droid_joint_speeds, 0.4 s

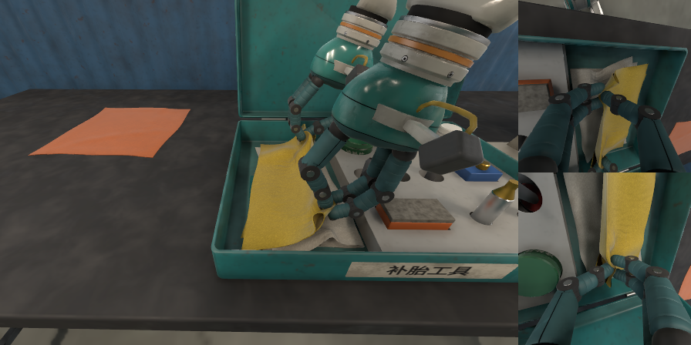R joints 59 74 -60 104 88 -64 -23, 465 -273 54, 14 25 -96, 42 86 29, 0, tips 0 4 141, 12 16 144, -12 18 145. L joints 130 -17 -116 64 -49 64 151, 316 -190 53, 12 24 -96, 43 86 27, 0, tips 0 3 140, 12 -7 144, -12 -7 144. Torso joints 484. Base. Head -26 37. Camera 186 -38 234, 72 -35 -61, -43 -90 0

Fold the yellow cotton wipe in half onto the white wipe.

[-0.05, 0.04, 0.00, 0.00, 0.01, 0.03, -0.04, 1.00, 0.000, 0.000, 0.000, 0.000, 0.000, 0.000, 0.000, 0.000, 0.000, -0.03, -0.08, 0.00, -0.11, 0.01, 0.03, -0.01, 1.00, 0.000, 0.000, 0.000, 0.000, 0.000, 0.000, 0.000, 0.000, 0.000, 0.000, 0.000, 0.000, 0.000, 0.00, 0.00]
